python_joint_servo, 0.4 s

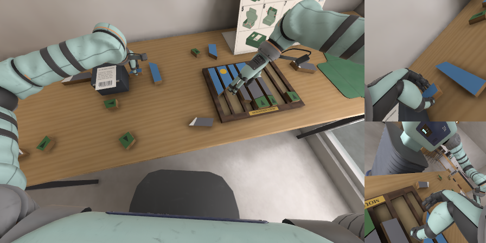R joints 92 69 -78 92 159 -91 -58, 500 -194 877, 0 0 -100, -50 87 0, 53, tips 12 6 104, 20 72 105, 5 72 105. L joints 75 64 -57 108 78 -99 107, 594 225 856, -1 -1 -100, -96 -27 1, 17, tips 12 -25 104, 21 -54 105, 6 -55 105. Torso joints 153. Base. Camera 192 3 1240, 41 3 -91, 5 -100 -1
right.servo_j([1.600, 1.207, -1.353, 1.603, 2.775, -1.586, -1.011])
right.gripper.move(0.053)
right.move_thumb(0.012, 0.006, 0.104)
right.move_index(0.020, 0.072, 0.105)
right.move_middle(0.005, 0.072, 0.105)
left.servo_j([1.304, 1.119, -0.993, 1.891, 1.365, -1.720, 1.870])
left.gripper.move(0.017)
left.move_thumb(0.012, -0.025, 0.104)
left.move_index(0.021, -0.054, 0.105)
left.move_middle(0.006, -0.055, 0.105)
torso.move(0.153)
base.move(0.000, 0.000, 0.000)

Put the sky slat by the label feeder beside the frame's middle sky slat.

right.servo_j([1.649, 0.899, -1.313, 1.383, 2.791, -1.746, -1.006])
right.move_index(0.020, 0.071, 0.105)
left.servo_j([1.560, 0.917, -1.230, 1.659, 1.821, -2.326, 2.900])
left.gripper.move(0.002)
left.move_thumb(0.015, -0.039, 0.100)
left.move_index(0.019, -0.046, 0.103)
left.move_middle(0.005, -0.048, 0.102)
